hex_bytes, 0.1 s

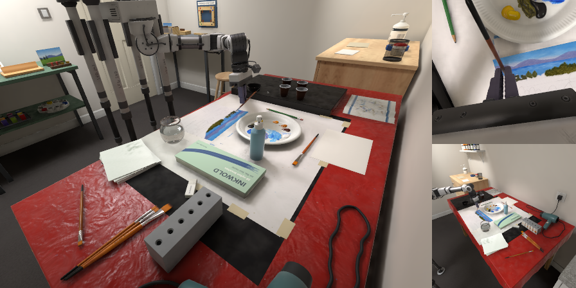R 102 353 845, 11 99 -10, -58 -2 -81, 5. Base. Camera 417, -2 56 83, 100 4 0

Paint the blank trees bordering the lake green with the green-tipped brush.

7C47F17D4800800800FFF800800800
